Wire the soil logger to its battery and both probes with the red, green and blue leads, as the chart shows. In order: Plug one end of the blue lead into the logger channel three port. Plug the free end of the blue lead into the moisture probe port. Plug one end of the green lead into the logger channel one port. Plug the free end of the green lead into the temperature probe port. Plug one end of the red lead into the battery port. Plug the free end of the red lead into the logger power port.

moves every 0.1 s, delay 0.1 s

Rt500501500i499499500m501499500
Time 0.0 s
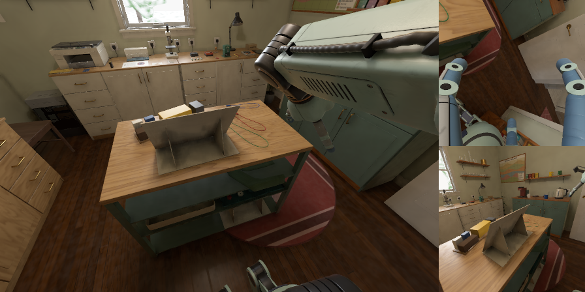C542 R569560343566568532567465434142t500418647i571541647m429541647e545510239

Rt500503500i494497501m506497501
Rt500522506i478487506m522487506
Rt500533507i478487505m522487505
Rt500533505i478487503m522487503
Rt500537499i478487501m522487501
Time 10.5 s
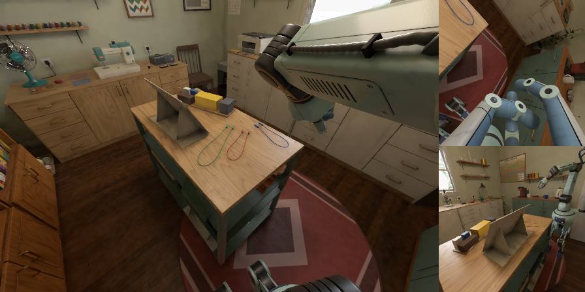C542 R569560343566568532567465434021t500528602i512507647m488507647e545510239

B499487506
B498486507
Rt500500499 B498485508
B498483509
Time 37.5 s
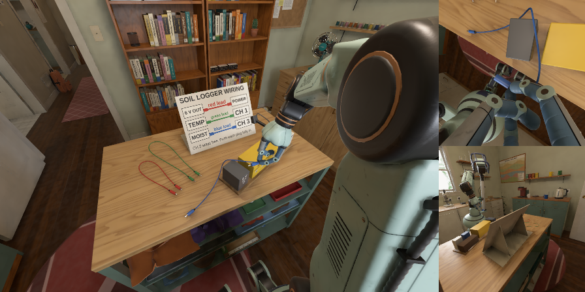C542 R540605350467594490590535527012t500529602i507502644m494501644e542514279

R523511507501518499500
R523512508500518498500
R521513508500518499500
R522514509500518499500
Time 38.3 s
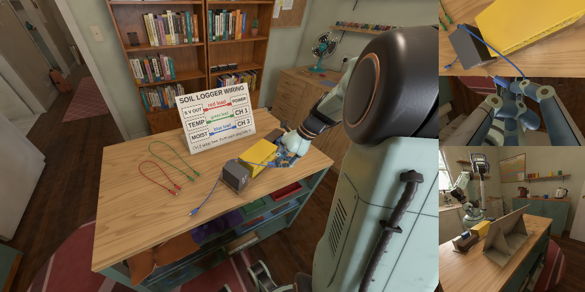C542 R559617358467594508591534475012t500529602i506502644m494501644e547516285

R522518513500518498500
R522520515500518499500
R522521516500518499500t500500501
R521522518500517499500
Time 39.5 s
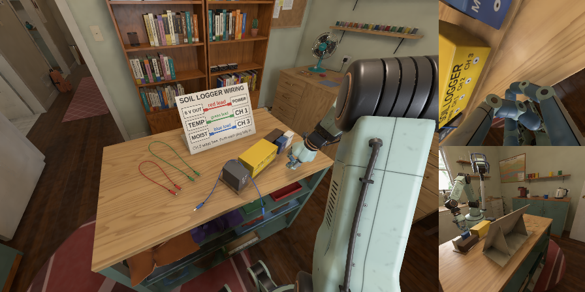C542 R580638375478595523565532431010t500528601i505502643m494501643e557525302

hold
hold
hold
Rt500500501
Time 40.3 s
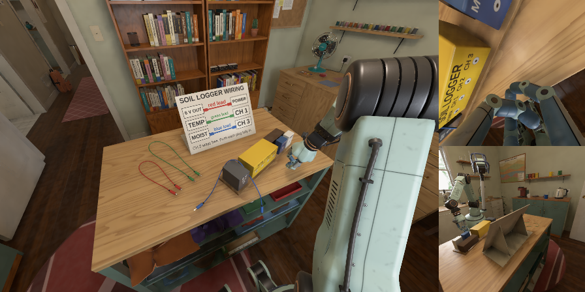C542 R580638375478595523565532431010t500528602i505502643m494501643e557525302

hold
Rt500500501
hold
hold
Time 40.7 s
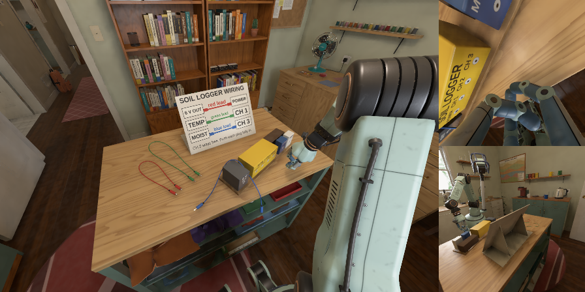C542 R580638375478595523565532431010t500528601i505502643m494501643e557525302

Rt500500501
hold
hold
Rt500500499
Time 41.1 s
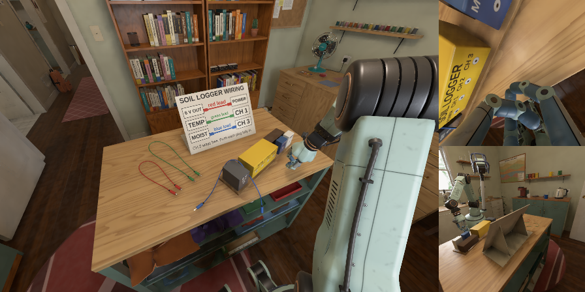C542 R580638375478595523565532431010t500528602i505502643m494501643e557525302

Rt500500498i505504503m496505503
Ri506505504m494506504
Rm495505503
Rt500500501
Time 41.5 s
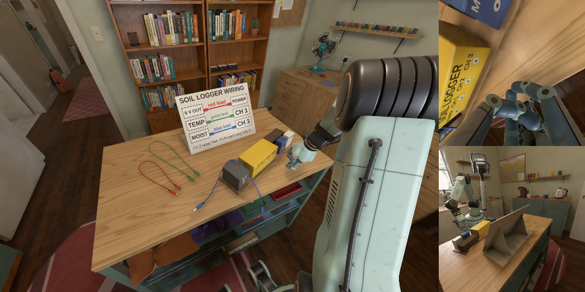C542 R580638375478595523565532431017t500528600i510505646m490505646e557525302

hold
Rt500500502
hold
hold
hold
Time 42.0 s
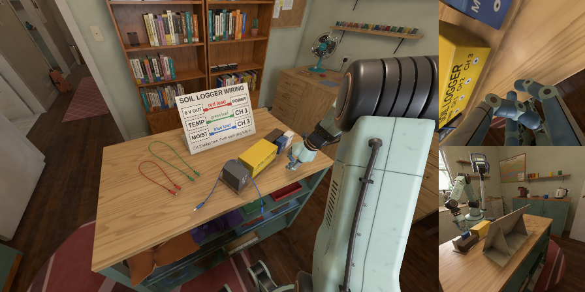C542 R580638375478595523565532431020t500528603i511506647m489506647e557525302

Rt500500499
Rt500500498
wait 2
R499500495501495500500t500500501
R498500488502489500500
R497500481504482501500
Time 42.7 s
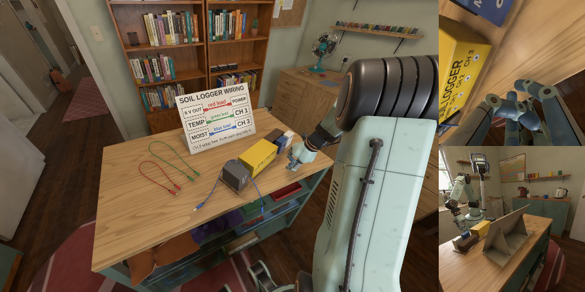C542 R579638373477595522570532437020t500528602i511506647m489506647e557525301

R496501476505475501500t500500501
R495502473507470501500
R494504470509467501500
R492505470511467501500t500500499
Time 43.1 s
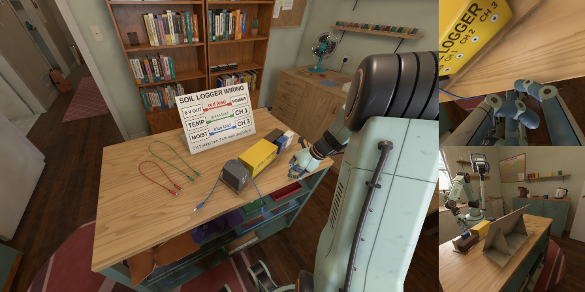C542 R577639361467592520589538476020t500528603i511506647m489506647e558523298

R491505472513467502500
R491506474514467502500t500500499
R492507477515468501500
R491508478517468500500
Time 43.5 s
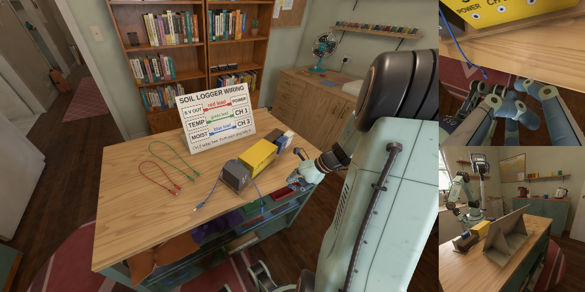C542 R573642349455587520588538529020t500528601i511506647m489506647e560522296

R490509479519469500500t500500501
R489510481520470500500
R489511483521470499500
R489511484522472498500
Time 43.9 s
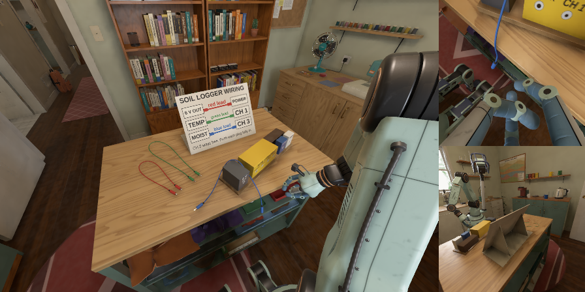C542 R568646341447581523564522574020t500528602i511506647m489506647e563523297

R489511486523473497500
R488512488523474496500t500500499
R488513489524474495500
R488513491525475494500t500500499
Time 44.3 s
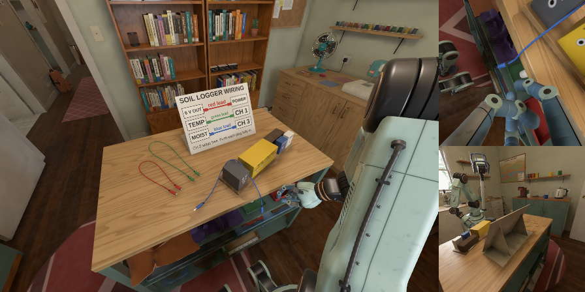C542 R563651336441576528530488595020t500528602i511506647m489506647e567525299

R487514492526475493500
R487514494526476492500
R488514495525478491500t500500501
R489512496523481490500
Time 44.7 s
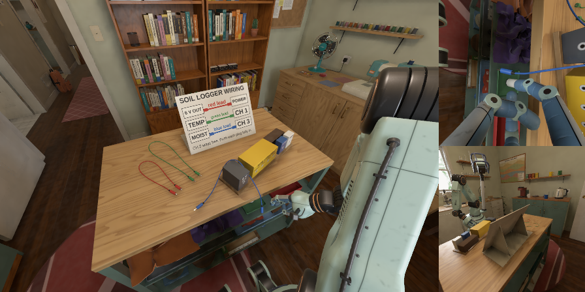C542 R557657333439571535494451587020t500528601i511506647m489506647e571530304

R490510497520484491500
R492508498514488493500
R495506500510492495500
R497503500t500500499
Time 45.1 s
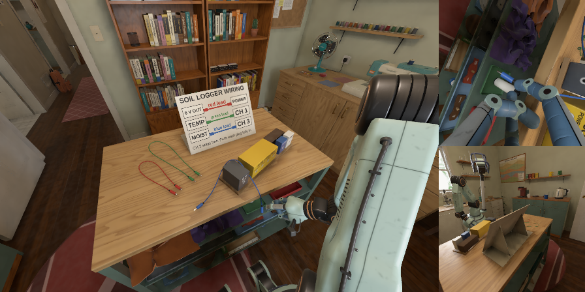C542 R554661333439569540472435571020t500528602i511506647m489506647e572533308

R499501499502499499500
hold
hold
Ri505503500m495503500
Rt500500501
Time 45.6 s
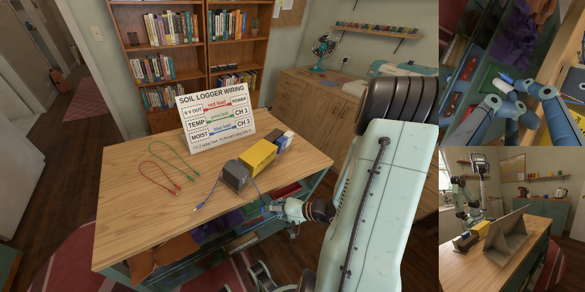C542 R553661332440569540471434569020t500528601i511507647m489507647e573533308

hold
hold
hold
hold
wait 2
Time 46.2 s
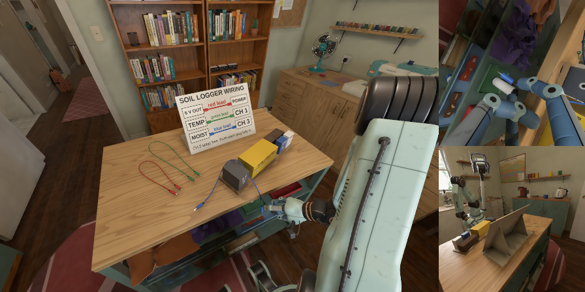C542 R553661333440569540471434569028t500528602i516509647m484509647e573533308

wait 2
R498505506498497500500
R495509511496495500500
R493510512496496500500
R492509511498497500500
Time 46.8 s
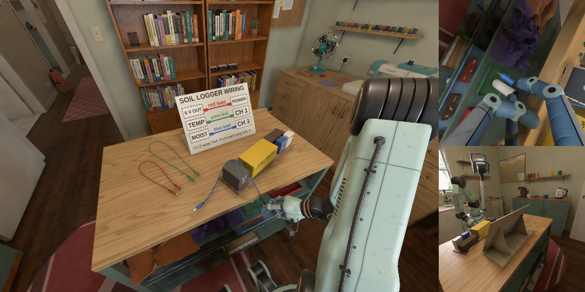C542 R552663335438570535468437570028t500528602i516509647m484509647e571535311

R493507508
R494504505
R497502503
hold
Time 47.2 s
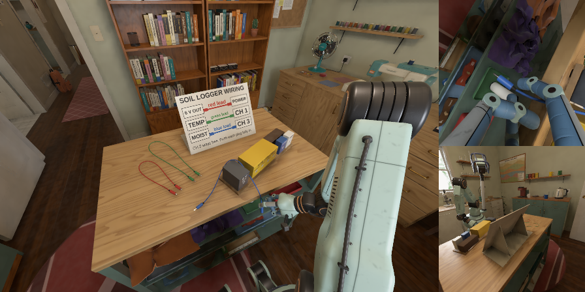C542 R549666339437570533466437570028t500528602i516509647m484509647e569537314

hold
hold
R500501500
hold
R500501501
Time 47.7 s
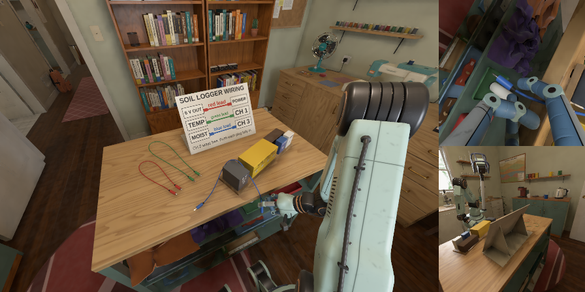C542 R549666339437570533467437570028t500528602i516509647m484509647e569538314

hold
hold
hold
Ri484490492m516491492
Ri482489490m518490490
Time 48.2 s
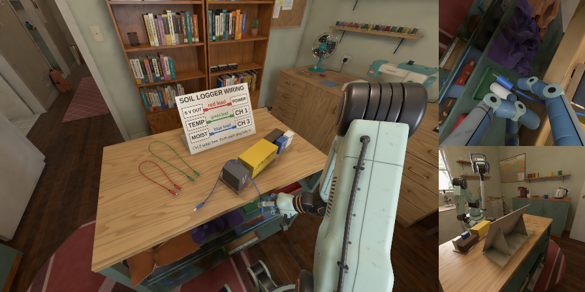C542 R549667339437570533467437570027t500528602i516509647m484509647e569538314

Ri483490490m517490490
Ri482492487m518492488
Ri481495487m519495487
Rm519497488
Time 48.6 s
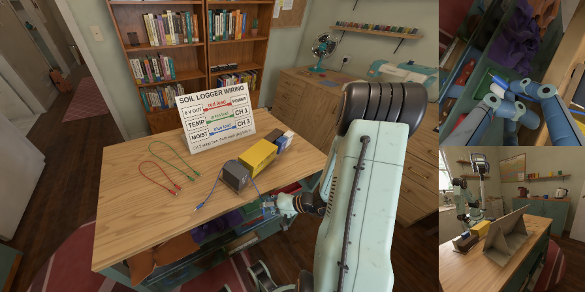C542 R549667339437570533467437570014t500528602i508499642m492499642e569538314

Ri481498489m518499489
hold
hold
hold
